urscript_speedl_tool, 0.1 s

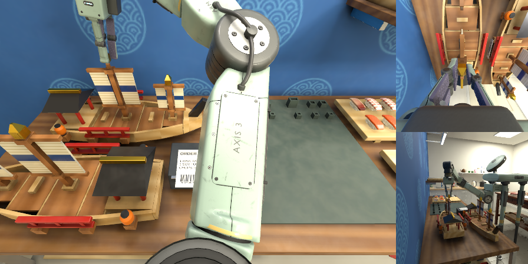R -240 211 489, -18 98 0, -1 0 -100, 17. Base. Head 0 46. Camera 490, 0 72 70, 100 0 0

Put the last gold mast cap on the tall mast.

speedl(in_tool([0.004, 0.001, 0.027, 0.00, 0.00, 0.00]), a=5)
rq_move(237)
set_base([0.000, 0.000, 0.00])
set_head([0.00, 0.00])
